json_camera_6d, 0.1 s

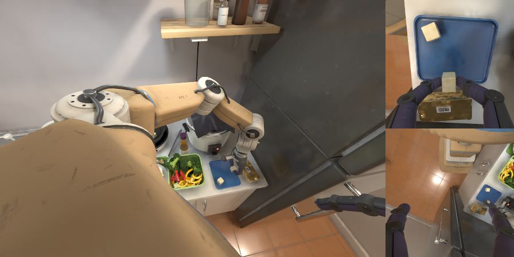R 249 160 162, 0 68 73, -58 -59 56, 126, tips 0 -74 146, 0 74 147. L 211 205 681, 1 68 73, -27 -70 66, 18, tips 0 17 146, 0 -18 146. Base. Head 54 47. Camera 701, 0 -68 -73
{"right": {"position": [0.249, 0.160, 0.162], "rotation": [-0.813, 0.427, -0.396, -0.582, -0.593, 0.556], "gripper": 0.126, "thumb": [0.000, -0.074, 0.146], "index": [0.000, 0.074, 0.147]}, "left": {"position": [0.211, 0.205, 0.681], "rotation": [-0.963, 0.201, -0.177, -0.268, -0.703, 0.658], "gripper": 0.018, "thumb": [0.000, 0.017, 0.146], "index": [0.000, -0.018, 0.146]}, "base": [0.000, 0.000, 0.000], "head": [0.950, 0.819]}

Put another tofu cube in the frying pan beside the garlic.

{"right": {"position": [0.249, 0.160, 0.162], "rotation": [-0.813, 0.428, -0.395, -0.582, -0.593, 0.556], "gripper": 0.126, "thumb": [0.000, -0.074, 0.146], "index": [0.000, 0.074, 0.147]}, "left": {"position": [0.202, 0.176, 0.650], "rotation": [-0.947, 0.235, -0.221, -0.323, -0.691, 0.647], "gripper": 0.003, "thumb": [0.000, 0.013, 0.145], "index": [0.000, -0.012, 0.144]}, "base": [0.000, 0.000, 0.000], "head": [0.949, 0.818]}
